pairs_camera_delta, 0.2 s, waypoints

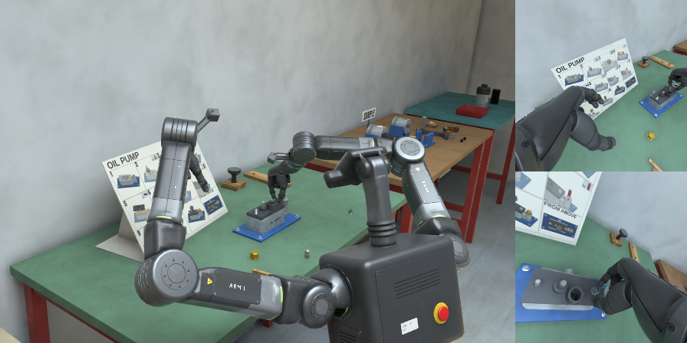R 62 82 1671, -4 94 33, -54 -29 79, 11, tips 15 28 125, 15 64 126, 6 46 67, -10 41 58, -22 40 53. L -157 26 1281, 34 73 60, 66 27 -70, 70, tips 15 -4 125, 24 -89 126, 6 -89 126, -10 -40 66, -22 -39 60. Base. Camera 714, 5 -94 -33

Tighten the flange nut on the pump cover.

R: position x=-1 y=+0 z=+0 rotation rx=+0.9 ry=-23.7 rz=-7.9 grip=-1 thumb thumb_x=+0 thumb_y=+0 thumb_z=+0 index index_x=+0 index_y=+0 index_z=+0 middle middle_x=+0 middle_y=-2 middle_z=+5 ring ring_x=+0 ring_y=+0 ring_z=+3 little little_x=+1 little_y=-1 little_z=+3 | L: position x=-1 y=+0 z=+0 grip=-1 thumb thumb_x=+0 thumb_y=+1 thumb_z=+0 index index_x=+0 index_y=+0 index_z=+0 middle middle_x=+0 middle_y=+0 middle_z=+0 ring ring_x=+0 ring_y=+0 ring_z=+0 little little_x=+1 little_y=-1 little_z=+0 | base forward=+0 left=+0 turn_left=+0.0
